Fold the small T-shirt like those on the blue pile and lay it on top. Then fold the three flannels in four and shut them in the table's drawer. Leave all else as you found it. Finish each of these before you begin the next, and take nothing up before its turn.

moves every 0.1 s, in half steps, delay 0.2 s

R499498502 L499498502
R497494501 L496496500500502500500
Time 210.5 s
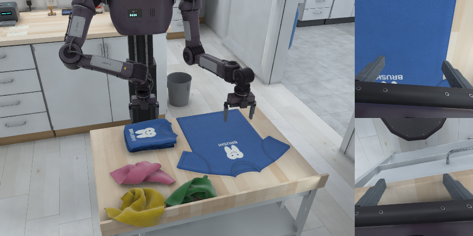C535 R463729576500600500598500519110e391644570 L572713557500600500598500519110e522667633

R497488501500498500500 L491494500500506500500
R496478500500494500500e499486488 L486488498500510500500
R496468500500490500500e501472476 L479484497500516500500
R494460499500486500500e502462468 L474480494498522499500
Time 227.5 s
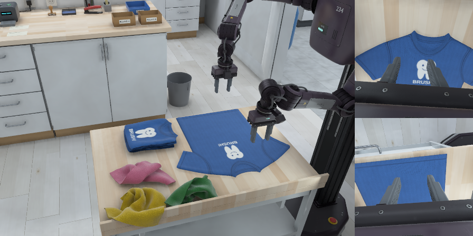C535 R556697592500600500596500526050e582594653 L582697498500600500404500473050e666666522

R502510501e499514496 L502510501e495510496
R502524499e499528496 L502526499e495526496
R502534499e499538496 L502536499e494536498
R502530499e499534496 L502530499e494534498
R502518501e499520496 L502516501e494520498
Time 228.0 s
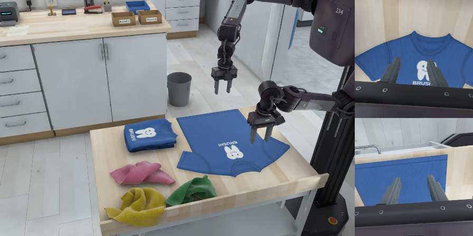C535 R557701592500600500596500526050e582599653 L582701498500600500404500473050e666671522

hold
hold
hold
hold
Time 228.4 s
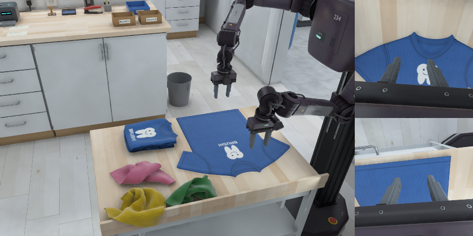C535 R556704592500600500596500526050e582601653 L582704498500600500404500473050e666674522

R501498498 L501500498
R495500496 L495502496
R487502494 L487504494
R476508491 L476508491
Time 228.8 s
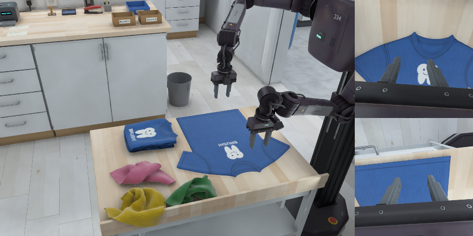C535 R556704592500600500596500526050e582601653 L582704498500600500404500473050e666674522

R464510488 L466512488
R455514483 L456514486
R449516482 L450516484
R447518481 L447518483
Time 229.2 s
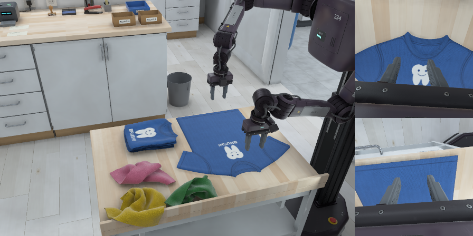C535 R551706590500600500596500526050e581602649 L577706497500600500404500473050e661673519

R445518480 L445520482
R447520481499498502500 L447520483
R450520484 L452522485
R458520488 L460520487
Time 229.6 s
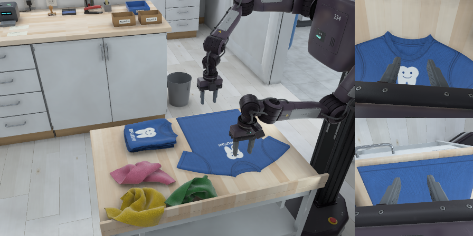C535 R537711586501600500596500527050e579607635 L563711492500600500404500473050e649667512

R468520489 L467520491
R476522491 L473522494
R479524494 L479524494
R482526497502500501500 L483526495
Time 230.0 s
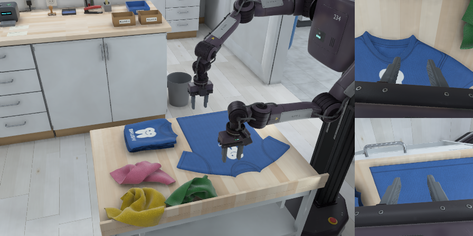C535 R528716583500600499596500527050e579612625 L554716490500600500404500473050e642663508

R485528496 L482528497
R487528494 L484526498
R488526497 L488524499
R494518500 L491518502
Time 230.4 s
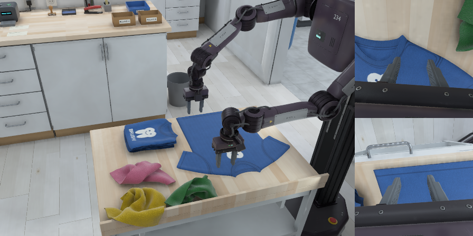C535 R523722581500600500596499527050e581618614 L549723489500600500404500473050e638659506

R500508500 L495510503
R504502501 L501504502
hold
hold
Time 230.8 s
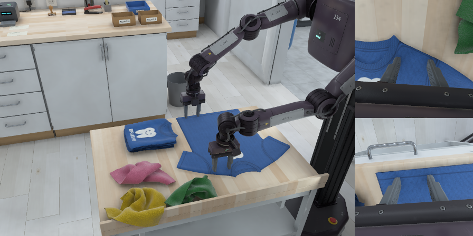C535 R521726581500600500596500527050e584623607 L547727489500600500404500473050e636658505

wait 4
L501496502
hold
hold
L504498501
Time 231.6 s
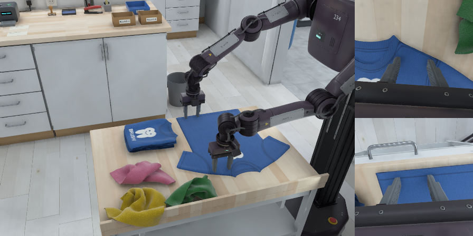C535 R520727581500600500596500527050e584623607 L547727489500600500404500473050e636658505

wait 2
R507500504 L504502501
R507502504 L504506501
R510504503 L502506501
R510504503 L502504501
